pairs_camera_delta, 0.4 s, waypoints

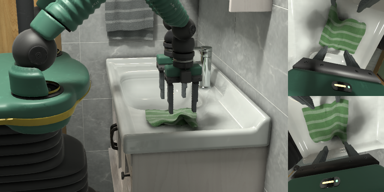R 124 41 1445, 2 94 34, 99 -6 13, 64. L 103 -6 1582, 2 94 33, -99 6 -12, 64. Base. Camera 1376, 1 -94 -33

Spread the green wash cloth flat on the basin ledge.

R: position x=-18 y=-1 z=-2 rotation rx=+0.0 ry=-0.1 rz=+0.7 | L: position x=-18 y=-1 z=-3 rotation rx=-0.3 ry=-0.2 rz=+0.7 | base forward=+0 left=+0 turn_left=+0.0
